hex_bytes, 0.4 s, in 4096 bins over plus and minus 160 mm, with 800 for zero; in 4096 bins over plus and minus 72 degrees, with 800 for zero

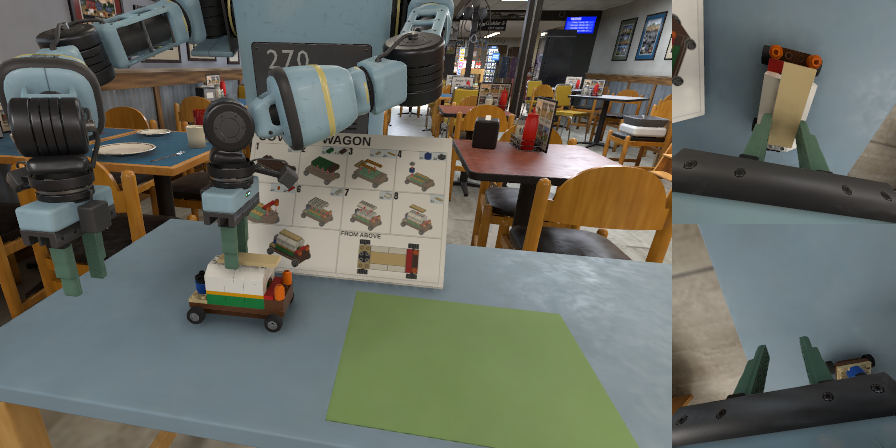R -346 288 492, -1 100 -1, 13 1 99, 40. L -154 292 579, -1 100 -1, -14 -1 -99, 31. Base. Camera 401, 1 37 93, 100 -2 0

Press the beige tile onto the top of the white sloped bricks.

800800800800800800A388107F47B980A8027FF9EF800800800
